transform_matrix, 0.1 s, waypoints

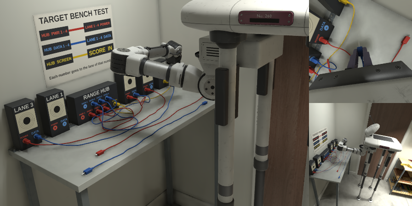R 666 -323 934, 30 -33 -90, -75 -66 -1, 15. Base. Camera -333 999 1450, 61 -71 -35, -77 -63 -7
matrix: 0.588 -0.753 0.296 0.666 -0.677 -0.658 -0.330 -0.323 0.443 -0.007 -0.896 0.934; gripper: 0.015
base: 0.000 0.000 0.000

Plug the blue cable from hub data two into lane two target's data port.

matrix: 0.830 -0.377 0.411 0.741 -0.338 -0.926 -0.167 -0.327 0.444 0.000 -0.896 0.934; gripper: 0.000
